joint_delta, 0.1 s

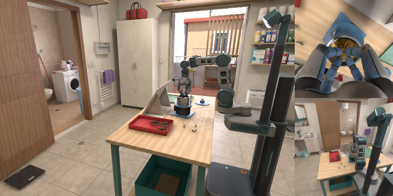R joints -36 48 2 103 -1 74 98, 520 35 188, 0 0 -100, -32 -95 0, 17, tips 0 -17 157, 18 0 157, 0 18 157, -18 0 157. Torso joints 581. Base. Camera 291 1434 585, 36 -88 -29, -93 -38 -1

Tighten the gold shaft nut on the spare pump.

R473536510487499502782485t500518491i474500484m500473484r526500484 B500500500
